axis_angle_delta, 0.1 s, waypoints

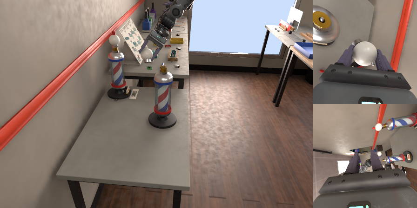R 362 61 526, 59 81 0, 0 0 -100, 34. L 417 640 387, 51 44 -74, 82 1 57, 64. Base. Camera 251 1806 822, 8 -84 -54, -100 -10 0

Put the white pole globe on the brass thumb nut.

right position: 0.0 0.1 0.0; rotation: 0.18 -0.09 -0.98 0.1
left position: -4.6 3.1 3.4; rotation: -0.64 -0.43 0.64 22.2; gripper: 5.4
base: 0.0 0.0 0.0
